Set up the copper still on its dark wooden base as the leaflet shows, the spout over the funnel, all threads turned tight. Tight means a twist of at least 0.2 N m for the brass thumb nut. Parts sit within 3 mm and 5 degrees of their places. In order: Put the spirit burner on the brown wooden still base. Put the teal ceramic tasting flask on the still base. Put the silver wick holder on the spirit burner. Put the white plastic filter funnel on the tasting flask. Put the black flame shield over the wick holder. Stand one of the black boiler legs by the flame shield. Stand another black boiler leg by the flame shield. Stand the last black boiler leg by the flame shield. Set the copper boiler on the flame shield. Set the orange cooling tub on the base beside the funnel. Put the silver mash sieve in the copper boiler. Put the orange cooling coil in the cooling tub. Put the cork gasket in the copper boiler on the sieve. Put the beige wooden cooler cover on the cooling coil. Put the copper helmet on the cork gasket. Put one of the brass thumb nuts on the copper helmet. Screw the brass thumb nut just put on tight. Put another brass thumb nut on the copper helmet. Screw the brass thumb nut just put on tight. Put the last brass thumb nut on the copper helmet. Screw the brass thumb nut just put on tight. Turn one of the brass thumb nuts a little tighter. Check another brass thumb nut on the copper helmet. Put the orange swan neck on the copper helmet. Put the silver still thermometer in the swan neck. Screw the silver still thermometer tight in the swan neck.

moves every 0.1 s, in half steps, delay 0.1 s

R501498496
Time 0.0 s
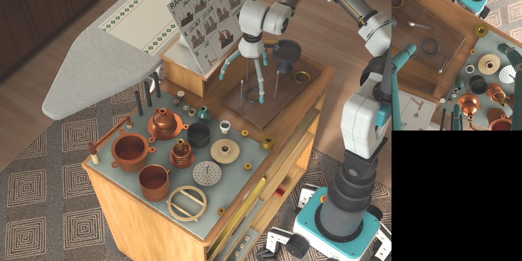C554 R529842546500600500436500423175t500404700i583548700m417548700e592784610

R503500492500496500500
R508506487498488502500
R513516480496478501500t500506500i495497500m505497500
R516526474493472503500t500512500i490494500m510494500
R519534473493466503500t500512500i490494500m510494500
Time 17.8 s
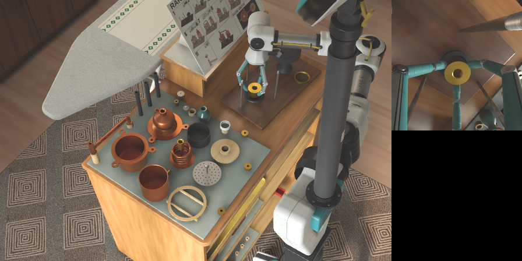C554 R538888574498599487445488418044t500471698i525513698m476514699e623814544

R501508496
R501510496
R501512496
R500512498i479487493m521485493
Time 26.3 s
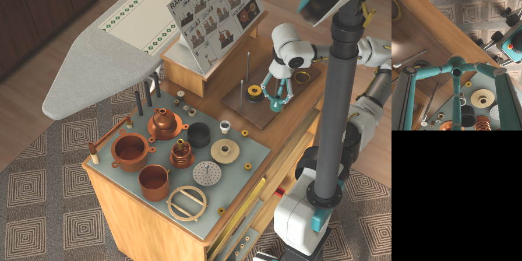C554 R558862545499600501458501409018t500485699i513508699m488507699e649806527

R584508613500482498500
R575512622500484498500e519500481
R568512627502484498500e507502493
R566514629502484498500e495504505
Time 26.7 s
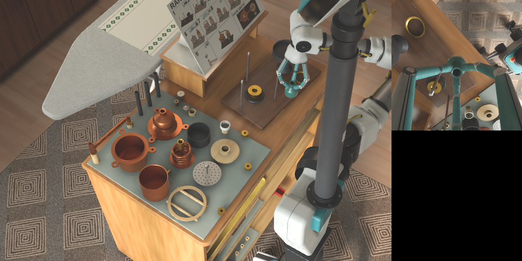C554 R571864563500600500466500406018t500485699i513508699m487507699e653806523

R564514628502484498500e490504511
R562518628502486498500i484489494m517489493
R559524621502486498500
R546544591
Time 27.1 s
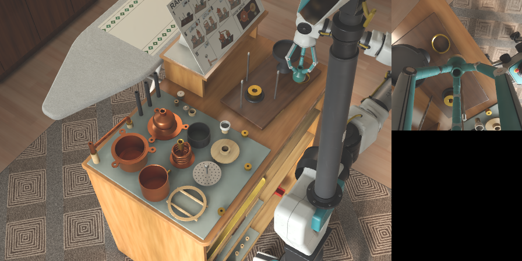C554 R581867583500600500474500403018t500484699i513508699m488507699e651806525

R529562558
R514566525504496501500
R505554509504498501500
R502534500
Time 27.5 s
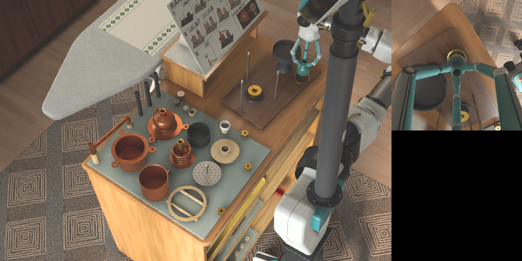C554 R586876593500600500478500402018t500484699i513508699m488507699e650806526

hold
hold
hold
hold
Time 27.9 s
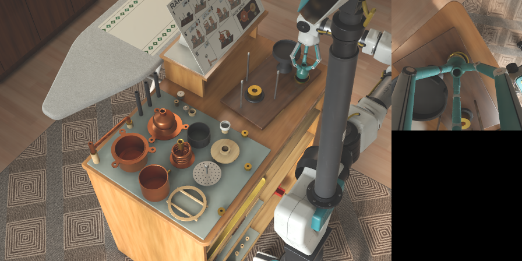C554 R586879594500600501478501402018t500484699i513508699m488507699e650806526

hold
R499500494498500500500
R499502492496500499500
R499506492
R499508494
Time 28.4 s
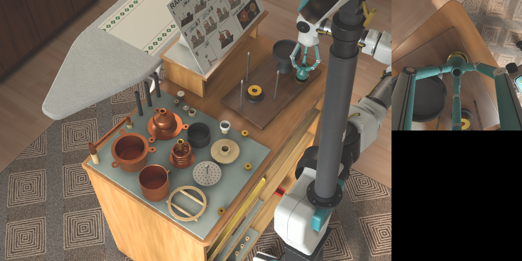C554 R586880593500600500478500402018t500484699i513508699m488507699e650806526

R501510496
R501512496
R501512496
R501510496
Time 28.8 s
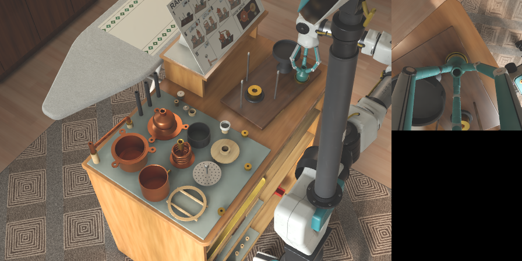C554 R586882593500600499478499402018t500484699i513508699m488507699e650806526

hold
R500502498
hold
hold
Rt500510497i488491495m512492495
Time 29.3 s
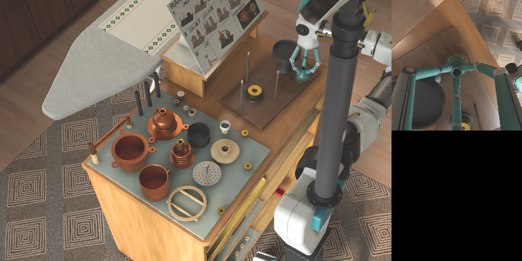C554 R586883593500600499478499402019t500484699i514508699m487507700e650806526

Rt500503499i496497499m504497499
Rt500499500i501500500m499500500
Rt500499500i501501500m499501500
Rt500498500i501501500m498501500
Rt500498500i502501500m498501500
Rt500494500i505503500m494503500
Rt500494500i506503500m493504500
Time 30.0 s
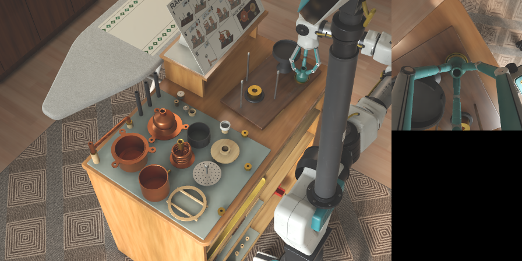C554 R586884593500600499478499402024t500481699i516509700m485509700e650806526

Ri505503500
Rt500498501
R501494496
R501478496
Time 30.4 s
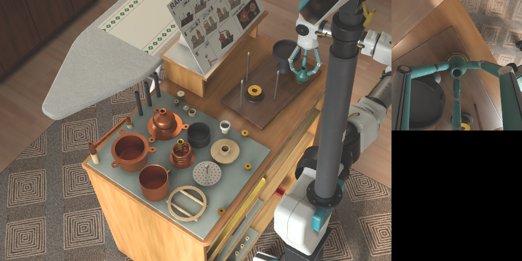C554 R586884593500600499478499402038t500475699i522513700m478512700e650806526

R499454496t500501500i499499500m502499500
R499422496i499500500m501500500
R493396495
R469386489500506500500
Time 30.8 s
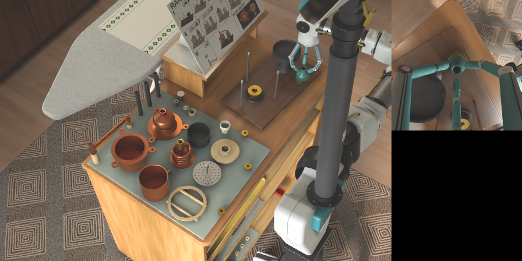C554 R586877593500600499478500402036t500476700i521512700m479512700e650806526

R440388480498510498500
R406408470498516498500
R382428464499520496500
R369444460499524496500
